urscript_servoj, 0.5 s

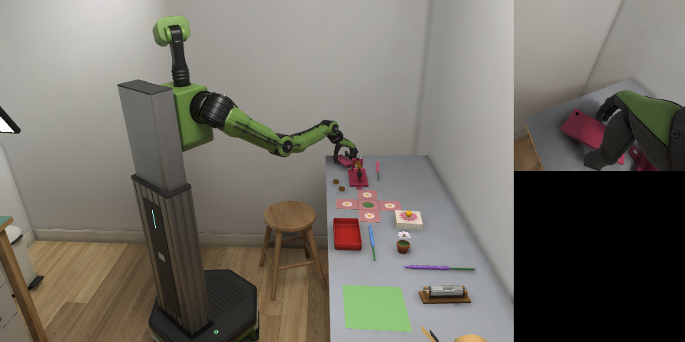R joints 47 10 48 -59 22, 728 -272 25, 5 11 -99, 91 -42 -1, 69, tips 15 5 124, 24 88 125, 6 88 125, -10 41 66. Torso joints 681. Base. Camera -821 -1331 872, 61 66 -43, 71 -70 -6
servoj([0.8221, 0.1707, 0.8449, -1.0336, 0.3918])
rq_move(73)
set_thumb([0.015, 0.005, 0.124])
set_index([0.024, 0.088, 0.125])
set_middle([0.006, 0.088, 0.125])
set_ring([-0.010, 0.041, 0.066])
set_torso([0.681])
set_base([0.000, 0.000, 0.0000])

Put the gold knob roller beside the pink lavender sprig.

servoj([0.8171, 0.1837, 0.9731, -1.1553, 0.4007])
rq_move(71)
set_thumb([0.015, 0.004, 0.124])
set_index([0.024, 0.089, 0.125])
set_middle([0.006, 0.089, 0.125])
set_ring([-0.010, 0.041, 0.065])
set_base([0.000, 0.000, 0.0001])
